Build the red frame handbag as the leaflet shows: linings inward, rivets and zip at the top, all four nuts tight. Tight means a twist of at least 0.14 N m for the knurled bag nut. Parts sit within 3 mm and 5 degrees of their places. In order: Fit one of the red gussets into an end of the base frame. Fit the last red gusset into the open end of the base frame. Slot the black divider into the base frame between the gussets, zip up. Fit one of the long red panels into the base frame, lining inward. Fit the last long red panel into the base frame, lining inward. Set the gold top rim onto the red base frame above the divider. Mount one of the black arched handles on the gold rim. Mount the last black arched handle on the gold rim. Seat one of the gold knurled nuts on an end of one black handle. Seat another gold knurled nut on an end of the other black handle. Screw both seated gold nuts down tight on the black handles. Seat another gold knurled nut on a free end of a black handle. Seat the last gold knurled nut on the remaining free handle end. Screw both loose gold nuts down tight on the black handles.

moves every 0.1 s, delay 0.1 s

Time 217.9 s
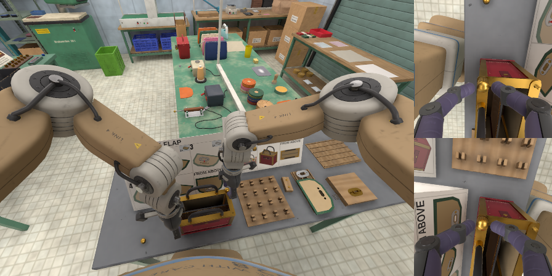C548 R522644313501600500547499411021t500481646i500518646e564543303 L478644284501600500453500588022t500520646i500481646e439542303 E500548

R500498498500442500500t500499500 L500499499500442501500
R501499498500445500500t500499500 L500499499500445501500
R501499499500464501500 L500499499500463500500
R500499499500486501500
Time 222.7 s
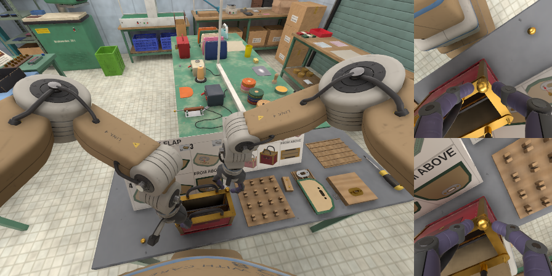C548 R522643313500600500594500466024t500479646i500520646e562537303 L478643284500600500406500535023t500520646i500480647e437544303 E500548

R500500499 L501500499501500500500
Rt500504500i500496500 Lt500496500i500505500
Rt500504500i500495500 Lt500496500i500505500
Rt500504500 Lt500501500i500505500
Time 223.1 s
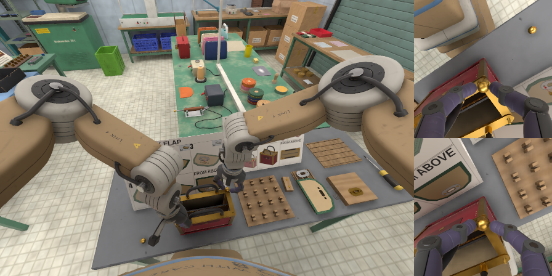C548 R522643313500600500594500465016t500483646i500516646e562537303 L478643284500600501406500535015t500516646i500484647e438545303 E500548

R501499498500504501500t500499500i500498500 L500499498500504500500t500496498i500508497
R501499498500523500500t500509496i500487494e502503501 L500499498500523501500t500486494i500521490
R500499499500544500500t500518491i500474486 L500499499500544501500t500477489i500532481
R500499499501556500500t500526486i500466479 L499499499500556500500t500476487i500534479e503490500
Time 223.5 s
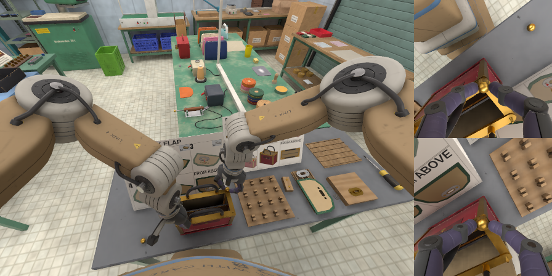C548 R522643313500600500584500446012t500484646i500513646e563539303 L478643284500600501416499554011t500515645i500487646e439544303 E500548

R500499499501559500500t500524487i500468481 L499500499500558500500t500476487i500533480
R500500499500560500500t500523489i500469483 L500500499500559500500t500477488
R500501499499559500500t500518492i500473486 L500500499500559500500t500478489e505491500
R501502499499558500500t500512495i500478489 L500500499500559500500
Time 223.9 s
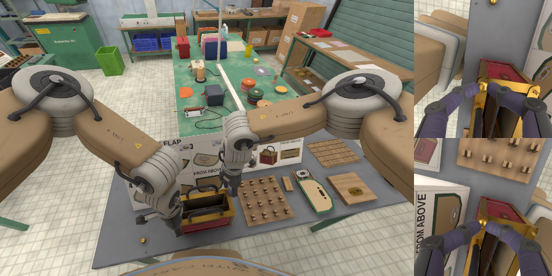C548 R521643313500600501517501401004t500490643i500511644e566545304 L478643284500600500482500598008t500513644i500488645e441539303 E500548

R501502499500558500500t500508497i500483493 L500500499500558500500
R501502499500560500500t500504499i500489496 L500500499500559500500
R501502499500555499500t500500501i500496498 L500500499500555500500e505492499
R501502499500536499500 L500500499500536500500t500479490i500531482
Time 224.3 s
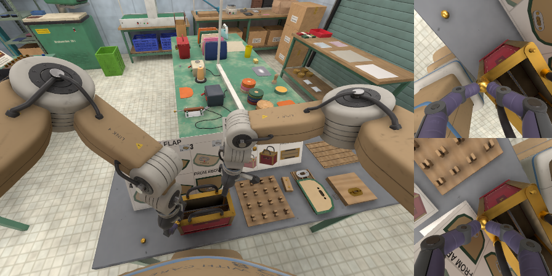C548 R522643313500600500439500421005t500489644i500511645e568551303 L478644285500600500560500580008t500513644i500488645e443536303 E500548

R501502498500514500500 L500500499500515500500t500484492i500526486
R501502498i500495499 L500501499t500488495i500520491
Lt500493498i500513495
Ri500496499 Lt500496499i500508498
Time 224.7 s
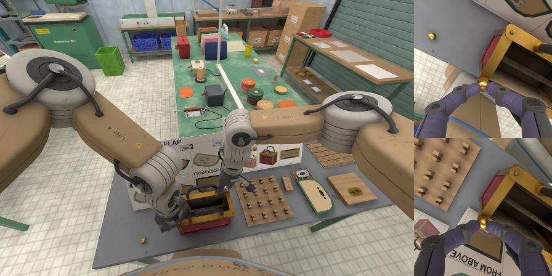C548 R522643313500600500423500436007t500488645i500512645e568551303 L478643284500600500577500564007t500513645i500488645e444535303 E500548

Rt500501500i500499499 L500501499t500498499i500503499
R501501498t500499500i500501500 Lt500500499i500499500
Rt500496500i500503500 Lt500502499i500498499
R500501498500496500500t500495500i500504500 L500501499500496500500t500503500i500497500
R500501498500477500500e496493501 L500500499500480500500i500498500
R500499499500455500500 L500499499500462500500t500502500
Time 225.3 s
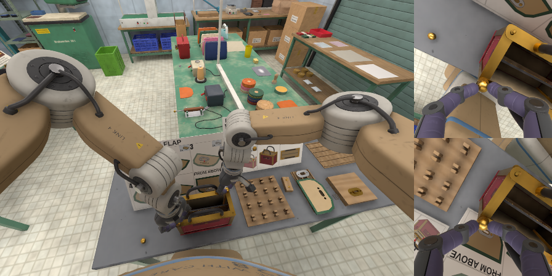C548 R522644313500600500427500432014t500484645i500515645e568550303 L478643284500600500574500567013t500515644i500486645e443536303 E500548

R500498499500444500500i500501500 L500499499500453500500t500501500i500499500e495506501
R500498498500442500500t500498501 L500499498500451500500
R500499499501441500500t500497501i500502501 L501499498501450500500t500499500
R500499499500442500500t500497501 L500499499501452500500t500501500i500498500
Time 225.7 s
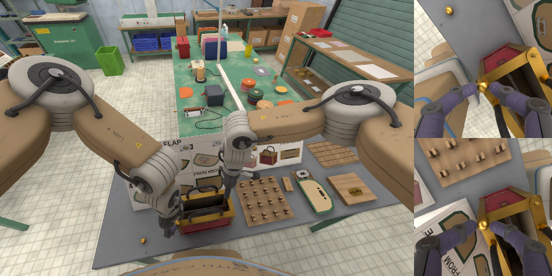C548 R522644313500600500487500401017t500483645i500517645e566546303 L478644284501600500525500597015t500516644i500484645e442538303 E500548

R500498499500443500500t500498501i500503502 L500499499500452500500t500502501i500498501
R500498499500442500500i500502501 L500499499500451500500t500503501i500497501e495506501
R500499498500441500500t500499500 L500499499500451500500t500503501
R500499498500446500500e492487500 L500499499500452500500t500502501i500498501
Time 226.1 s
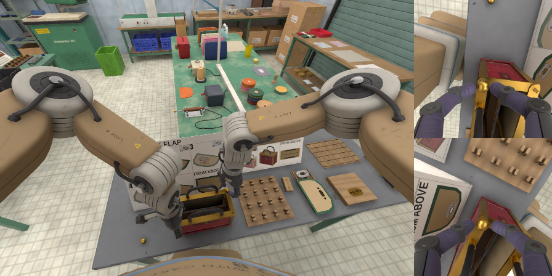C548 R522643313500600500571500430023t500480646i500519647e563540303 L478643284500600501450500586019t500518645i500482646e439542303 E500548

R501498499500465501500 L501499499500452500500
R501498499500486500500 L500499499500455500500t500501501
R501499499 L500499498500470500500i500499500
hold
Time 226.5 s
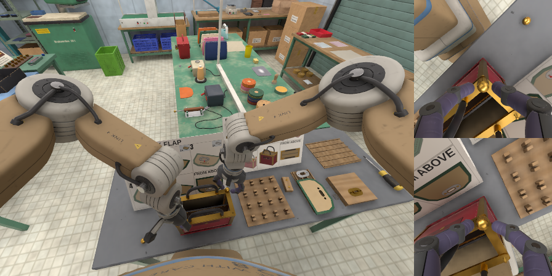C548 R522644313500600500594500466023t500480646i500520647e562537303 L478644284500600501408500538023t500520646i500481647e438545303 E500548

L500499498500498500500
hold
hold
R500500498t500504500i500495500 L500499499t500494500i500505500
R500501498501500501500 L500500499
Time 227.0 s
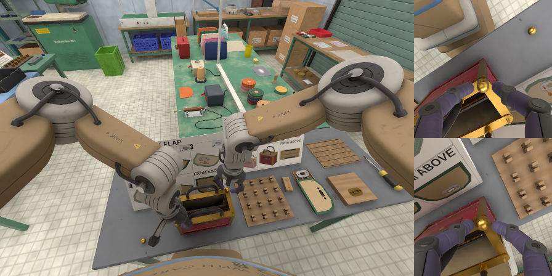C548 R522644313500600500594500465023t500480646i500520647e562538303 L478644284500600500406500534023t500520646i500480647e438545303 E500548

Rt500504500i500495500 Lt500494500i500505500
R500499499t500504500i500495500 Lt500494500i500505500
Rt500499500i500495500 Lt500495498i500506498
R500499499500504500500t500504498i500492497 L501499499499504500500t500486493i500520491
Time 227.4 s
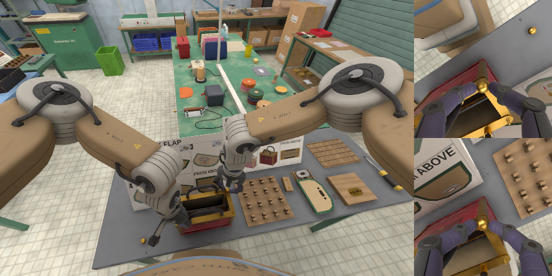C548 R522644313499600501594501465015t500484646i500515647e562538303 L478644284500600500406500534014t500515647i500484647e438545303 E500548

R500499499500523500500t500514494i500478489 L501499499499523500500t500478488i500532482e503493500
R500499499500544500500t500523489i500467480 L501499499500544500500t500475486i500535479
R500499499500556500500t500524488i500465478 L500499499501556500500i500533481
R500499499500560500500i500465479 L500500499500559500500
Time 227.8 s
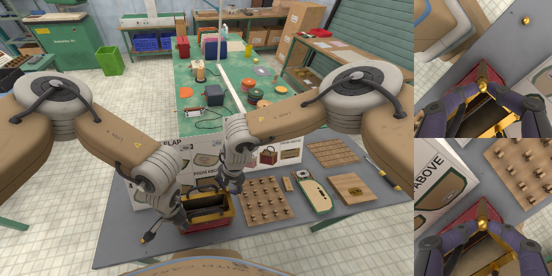C548 R522644313500600501573501431009t500486645i500512646e564541304 L478643284500600500427500568008t500513645i500487645e439542303 E500548

R500500499500560500500t500523488i500467481e503512500 L500500499500560500500
R500500500500560500500 L500500499500560500500t500477488
R501500499500559500500 L500500498500559500500e508489499
R501500499500559500500 L500500499500558500500
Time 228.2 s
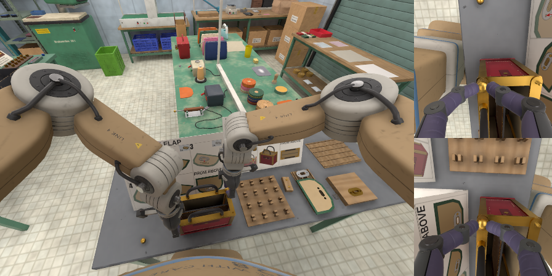C548 R521644313500600501498501400008t500486645i500512645e566546304 L478644285500600500502500600008t500512645i500487645e442539303 E500548

R501500499500560500500 L500500499500560500500
R501500499499554500500t500521489i500469482 L500500498500554500500
R501502499499536500500t500514494i500475487 L500500499500536500500
Rt500510496i500481491
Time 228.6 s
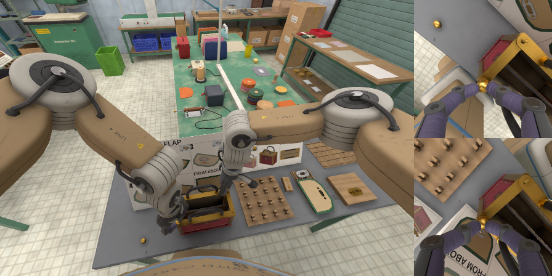C548 R521643313500600500428500431004t500489643i500510645e568551303 L478644285500600500572500569008t500512645i500487645e444536303 E500548

R501502498500503499500t500506498i500487494 Le496503501
Rt500502500i500493498
Rt500500501i500496499
R502503498500499500500t500501500i500497499 Lt500482491i500525487
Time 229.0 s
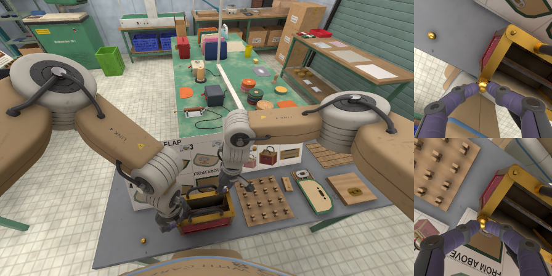C548 R521644313501600500423500436006t500488644i500511645e567551303 L478644285500600500576500565008t500512645i500487645e443537303 E500548

R502502498t500501500i500498500 L500499499t500494498i500509497
Rt500500499i500500499 Lt500501500i500499500
Rt500497500i500502500 Lt500503500i500497500
R501501498500496500500t500495500i500504500 L500499498501496500500t500504500i500497500
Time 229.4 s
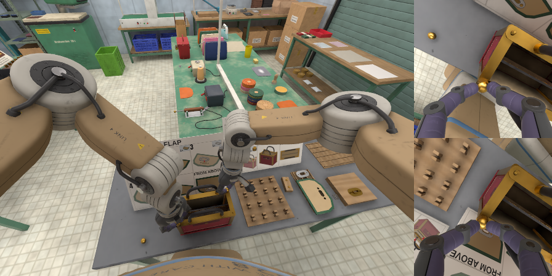C548 R521644313500600500423500436008t500488644i500512645e568551303 L478644285500600500576500565012t500514646i500485646e443537303 E500548

R501501498500480500500i500503500 L500498498501477500500
R501500498500463500500 L500498499500456500500t500502500i500498500
R500499498500453500500t500501500i500501500 L500499499500444500500t500502500i500498500
R500499499501452500500t500501500 L499499499500442500500t500502500i500498500e493508501
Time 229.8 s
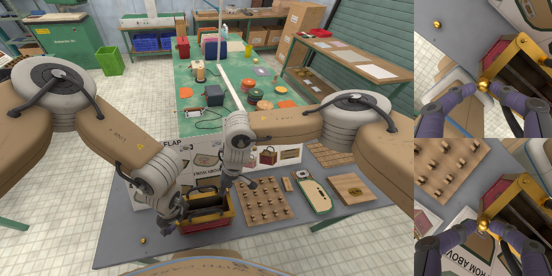C548 R522644313500600500450500413016t500483644i500515645e567549303 L478644284500600500543500590018t500518646i500483646e441539303 E500548

R500499499501452500500t500500501i500502500 L500499499500442500500t500502500
R500498499500451500500t500498501e493486501 L500499499500441500500
R500498499500450500500 L500499499500441500500i500499500
R500498499500450500500 L500499498500441500500
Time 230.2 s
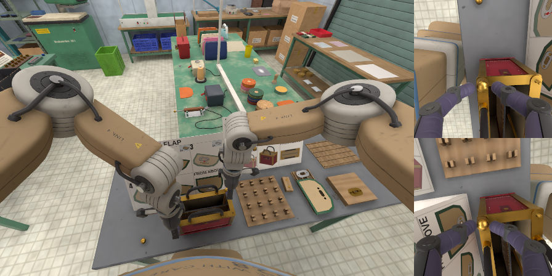C548 R521644313500600500517500401017t500483645i500517645e565544303 L478644284500600500463500593022t500520646i500481646e439543303 E500548

R500499498500452500500t500499500i500502501 L500499499500442500500e495507500
R500499498500452500500t500498501 L501499499500446501500
R500498499500452500500i500502501 L500499499500466501500
R501498499500455500500t500498501 L500499498500487500500i500500501
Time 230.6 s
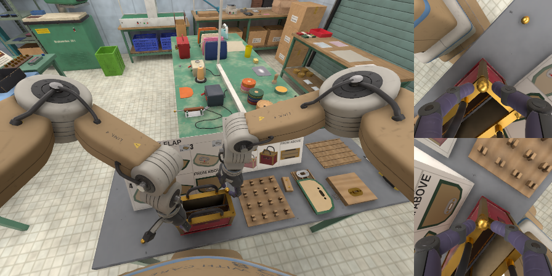C548 R521644313500600500577500436021t500481646i500519646e563539303 L478644284500600500408500539023t500520646i500480646e438545303 E500548

R501499499500471501500t500499500
R500499499
Ri500501500
hold
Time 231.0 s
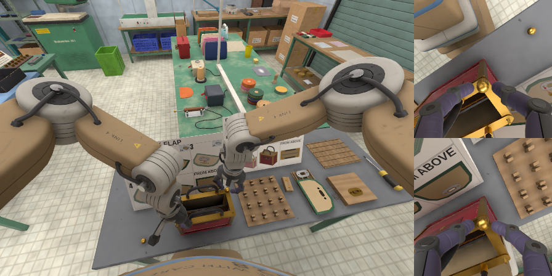C548 R521644313499600500594501466023t500480646i500519646e562538303 L478644284500600500406500535023t500520646i500480647e437546303 E500548

Rt500505500i500496500 Lt500496501i500506500
R501499499501500499500 L500499499
R501500499t500505500 L500500499501500500500t500496500i500506499
R500500499500500499500t500505500i500496500 Lt500494500i500506500
